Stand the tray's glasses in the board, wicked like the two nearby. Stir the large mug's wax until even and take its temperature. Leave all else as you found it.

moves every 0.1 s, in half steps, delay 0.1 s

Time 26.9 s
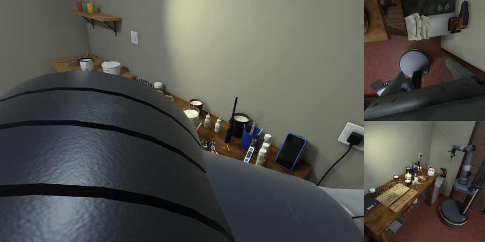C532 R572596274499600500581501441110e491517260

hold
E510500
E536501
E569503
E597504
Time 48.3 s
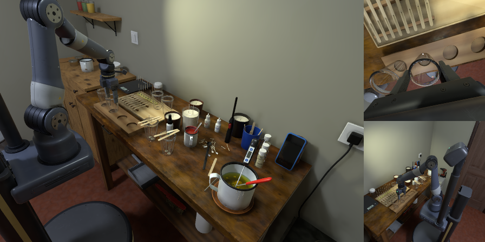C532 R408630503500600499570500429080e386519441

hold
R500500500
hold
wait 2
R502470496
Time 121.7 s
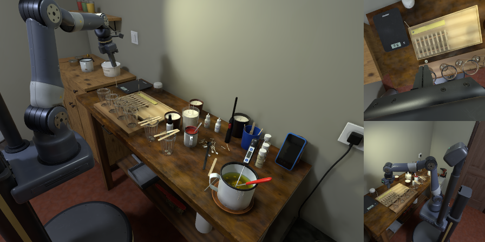C532 R406593532514598514570500429000e382519444

R441494436
R456498452
R478500474
R492500491
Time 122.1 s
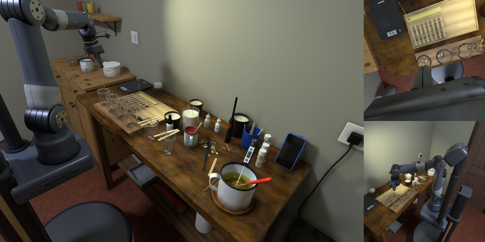C532 R394591519514598514571500429000e378516429

hold
hold
hold
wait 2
R502500499
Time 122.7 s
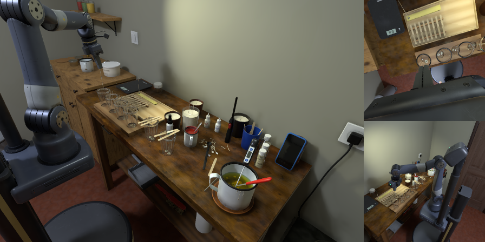C532 R394591519514598513570500429000e377516429

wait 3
R503526501
R504556502
R503582501
R503592501
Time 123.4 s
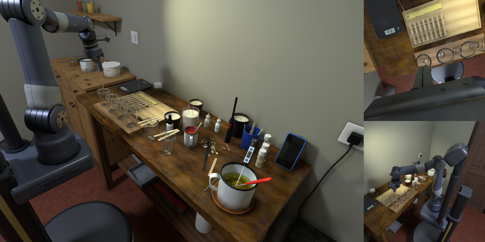C532 R394595519514598513570500429000e378516431

R502584499
R502568499
R499542498
R501524497
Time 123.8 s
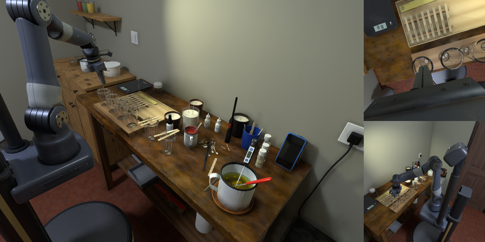C532 R394615520514598513570500429000e379517437

R501512497
R502508499500500500512
hold
hold
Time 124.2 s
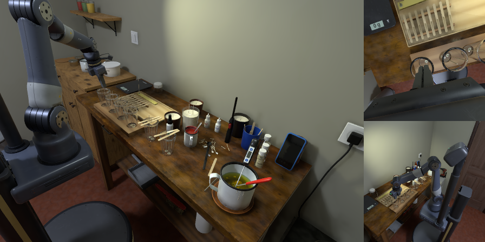C532 R394619520514598513570500429007e379518439

hold
hold
hold
R503470501
R507446507
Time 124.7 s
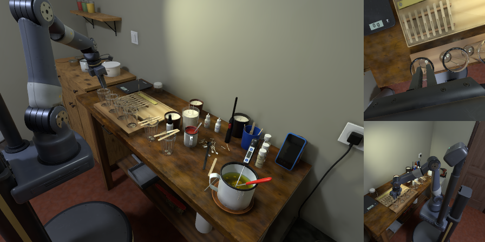C532 R394619520514598513570499429013e379518440

R529452533
R552474564
R563492580
R566498584
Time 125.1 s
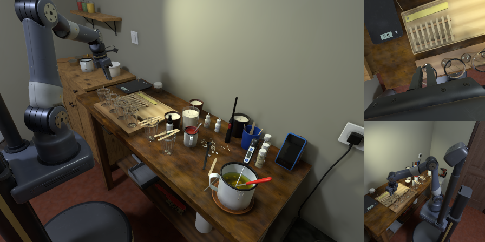C532 R400610528514598513570500429013e380519443

R566500584
R564498582
R564498582
R564500582
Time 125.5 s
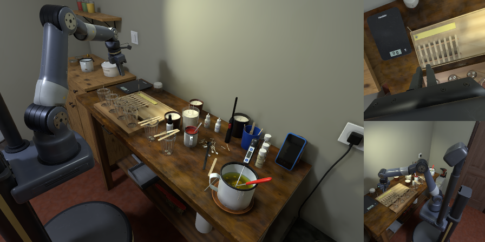C532 R416610548513598513570500429013e387527460

R567504583
R566508576
R554512560
R538512539
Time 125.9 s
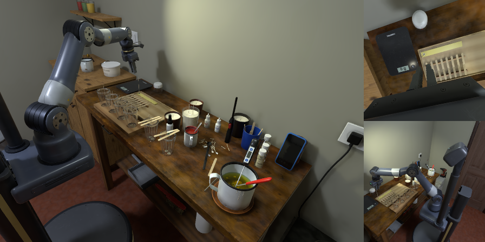C532 R430612566513598512570499429013e396540477

R521506520
hold
hold
hold
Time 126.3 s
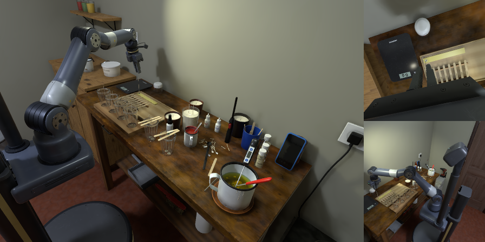C532 R433614570514598513570500429013e399547482

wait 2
R499496496
hold
R498496497
hold
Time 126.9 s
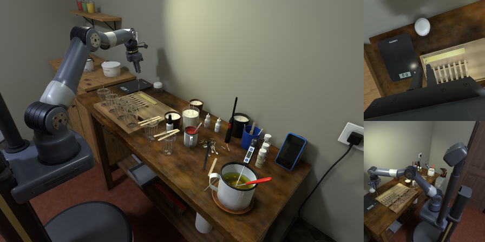C532 R433614570514598513570500429013e399547482

hold
hold
R499516496
R498532497
R498530497
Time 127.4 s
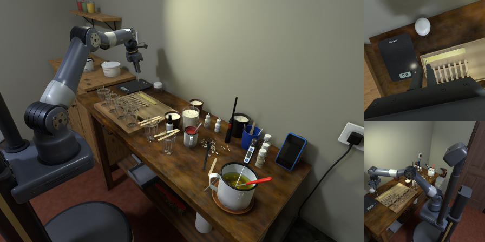C532 R433615570514598513570500429013e399547482

R498518497
R501510497
R501506497
hold
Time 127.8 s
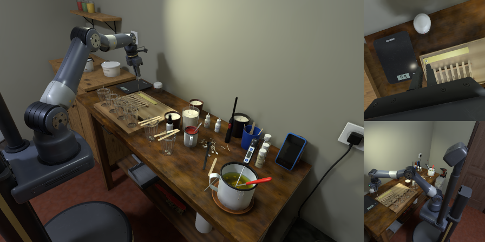C532 R433620570514598513570500429013e399547483

hold
R499498496500500500488
hold
hold
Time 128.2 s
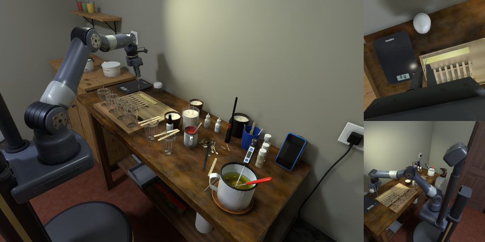C532 R433621570514598513570500429008e399547483

R501496497
hold
hold
hold
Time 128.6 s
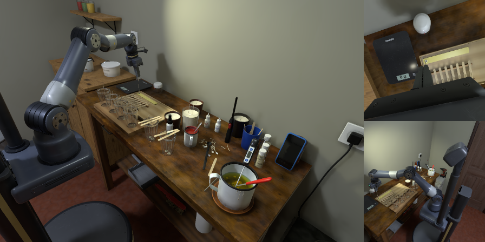C532 R433621570514598513570500429000e399547483

R496468493
R490440485
R467430462
R447438439
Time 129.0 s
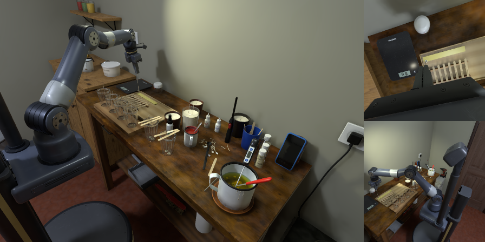C532 R431613568514598513570500429000e398545481

R436444425
R434450424
R431450421
R429452420
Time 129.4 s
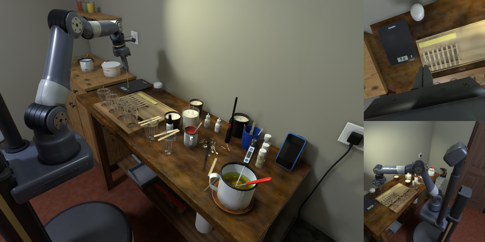C532 R417601553514598513571500429000e390530466

R432458420
R429462420
R428472418
R429486422
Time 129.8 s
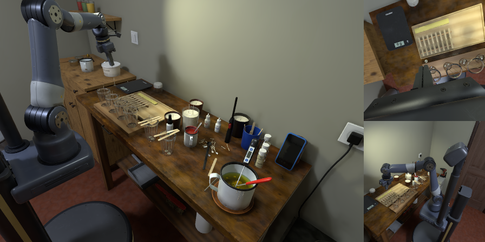C532 R402592536514598514571500429000e382520447

R439494435
R458498451
R477500472
hold
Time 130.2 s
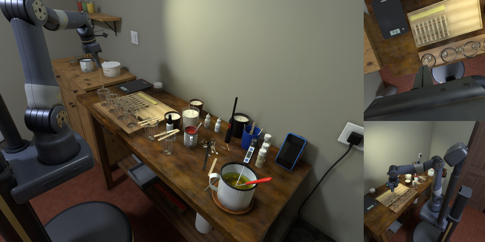C532 R390591523514598514570500429000e377516433

R502498499501500502500
R502498499
hold
hold
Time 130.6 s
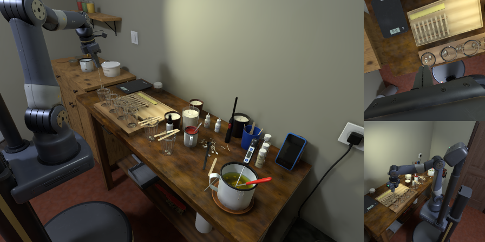C532 R390591523514598514570500429000e377516432

hold
R502500499
R503500501
hold
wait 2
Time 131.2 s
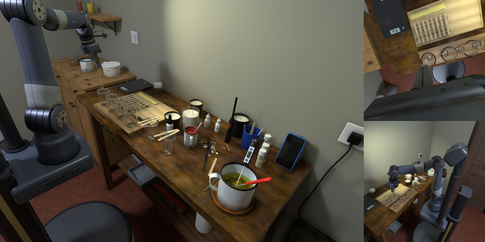C532 R390592523514598514570500429000e377516432

R502526499
R502556499
R502582499
R502592499
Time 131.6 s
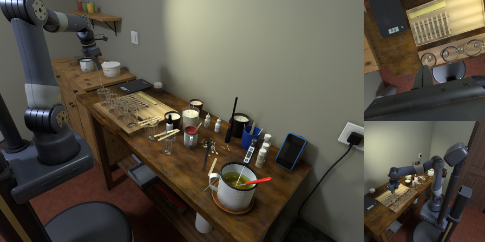C532 R390597523514598514570500429000e377516433

R502584499
R502566499
R501544497
R501524497
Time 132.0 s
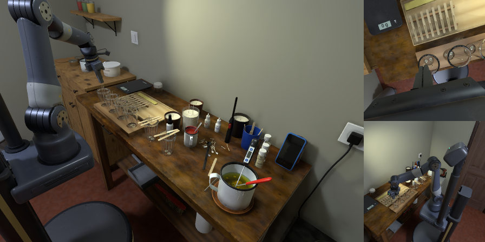C532 R390614523514598514570500429000e378518440

R500510500
R499506498500500500512
R501504497
hold
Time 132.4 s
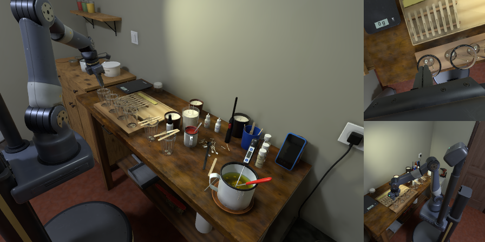C532 R390619523514598514570500429002e378518442

hold
hold
hold
hold
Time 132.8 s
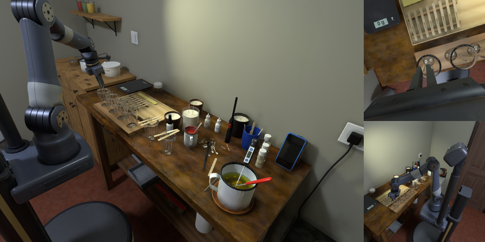C532 R390619523514598514570500429013e378518442

hold
R504470502
R511448509
R536458532
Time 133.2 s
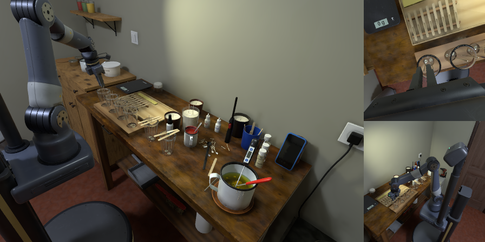C532 R390617524514598514570500429013e378518441

R562486557498500501500
R573516569497500502500
R567538568496500505503
R559556564493502507500
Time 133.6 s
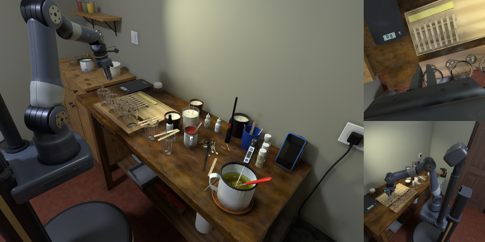C532 R399612533513598513570500429013e382521450

R553566558491502508500
R549570556491500508500
R549570556492500510500
R548572554492502510500
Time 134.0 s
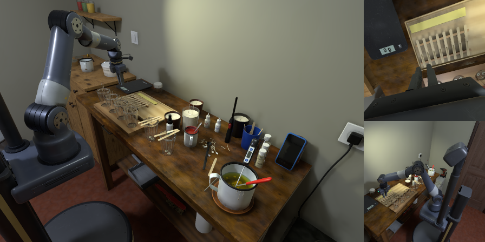C532 R412625546507600507570500428016e390533469

R546568551493502507500
R539556541494500506500
R531538528
R516520513
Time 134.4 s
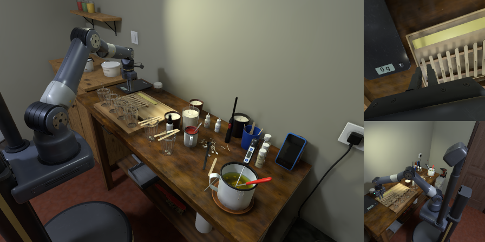C532 R422642559500600499569500428016e399550485

hold
hold
hold
hold
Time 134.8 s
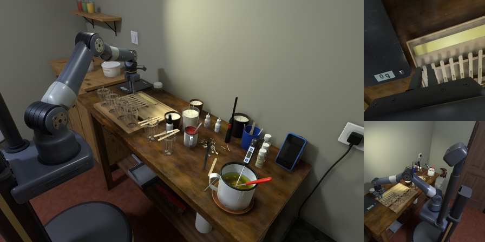C532 R424645561500600500569500428016e400553487

hold
hold
R501496497
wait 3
R499512498
R499524498
R499524498
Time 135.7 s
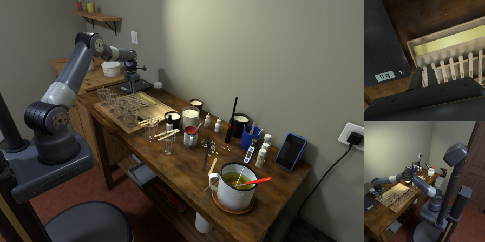C532 R424645561500600500569500428016e400553487

R499514496
R499508496
R501504497
hold
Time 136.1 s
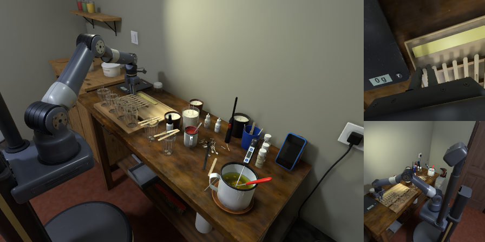C532 R424649561500600500569500428016e401555488

hold
R501496497500500500491
hold
hold
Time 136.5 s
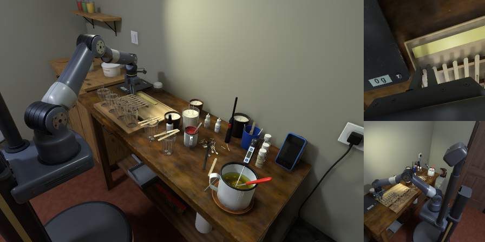C532 R424650561500600500569500428010e401555488

hold
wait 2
R498472497
R498442497
R499416496
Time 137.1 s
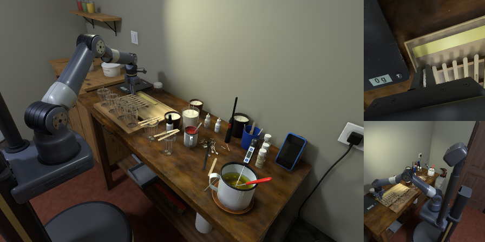C532 R424648561500600499569500428009e400554488

R499404496
R494400487
R483402475500498500500
R466420456500496500500
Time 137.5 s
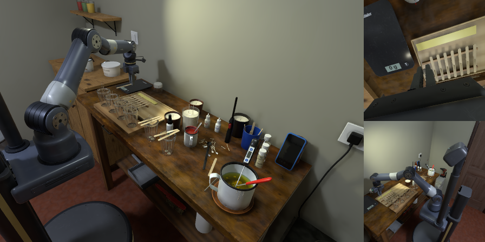C532 R424628561500600500569500428009e399547482

R452436439500494500500
R446456426500494500500
R442472421498494501500
R439486420498496501500
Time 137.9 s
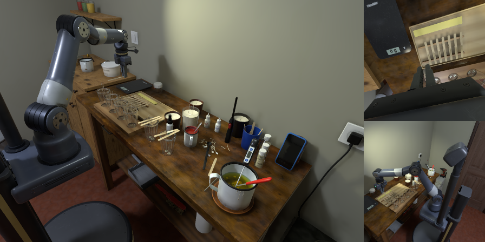C532 R415614549500600500572500431009e392534470

R442498424
R453508437
R466514456
R483510478
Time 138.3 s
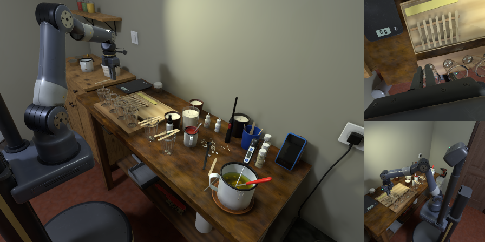C532 R403614533500600500573500432009e385524456

hold
R501500497
hold
hold
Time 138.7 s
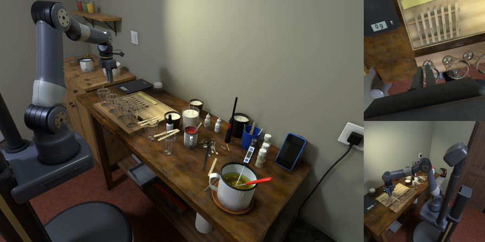C532 R400615531500600499573500432009e384523454

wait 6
R502500499
hold
hold
hold
R501498497
hold
hold
R498500504
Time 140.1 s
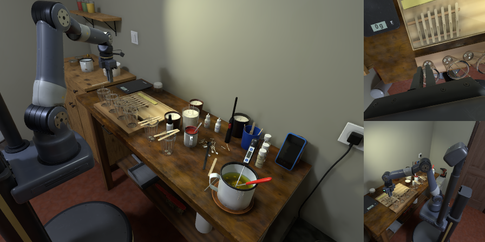C532 R400615531500600499573500432009e385523454

R495500511
R495500511
R498500504
R500504500
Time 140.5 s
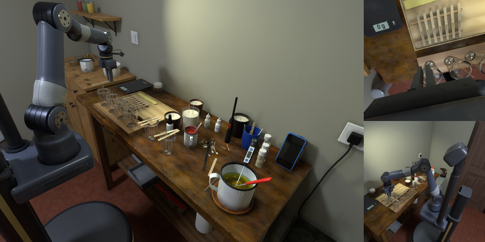C532 R399615533500600499573500432009e384524456

R501506497
R501506497
R501506497
hold
